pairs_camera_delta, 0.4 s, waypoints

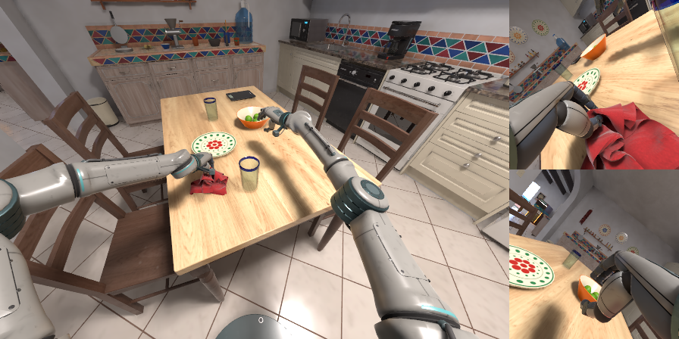R 38 -213 789, -36 22 91, -45 -89 3, 45, tips 15 18 122, 21 77 123, 4 77 123, -13 78 119, -28 80 107. L -190 7 728, 3 57 82, -12 82 -56, 0, tips 18 -45 121, 21 -60 122, 4 -50 124, -13 -51 120, -27 -61 108. Camera 544, 0 -73 -69

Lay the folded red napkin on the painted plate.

R: position x=+0 y=+0 z=+1 rotation rx=-0.3 ry=+0.3 rz=-0.1 grip=-1 thumb thumb_x=+0 thumb_y=+0 thumb_z=+0 middle middle_x=+0 middle_y=-1 middle_z=+0 little little_x=+0 little_y=+0 little_z=+0 | L: position x=-10 y=-27 z=+36 rotation rx=+1.5 ry=+0.4 rz=-0.1 thumb thumb_x=-1 thumb_y=-9 thumb_z=-4 index index_x=+0 index_y=+3 index_z=-1 middle middle_x=+0 middle_y=+6 middle_z=-3 ring ring_x=+0 ring_y=+0 ring_z=+0 little little_x=+0 little_y=+1 little_z=+0
